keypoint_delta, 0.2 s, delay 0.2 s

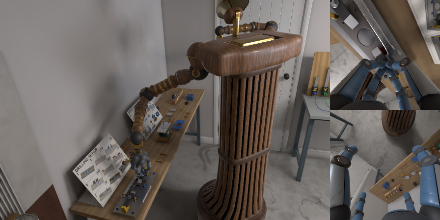R 423 664 2077, 1 100 0, -94 1 33, 195, tips 0 -110 179, 109 0 179, 0 109 179, -109 0 179. L -248 1108 1250, 0 100 0, -99 0 17, 6, tips 0 14 177, 12 0 176, -1 -12 176, -13 2 177. Base. Camera 1195, -4 46 89, 100 8 0

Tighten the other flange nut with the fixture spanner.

R500500500 L501505500516499514484499488t500496498i493500497m501506497r507498497 B500500500
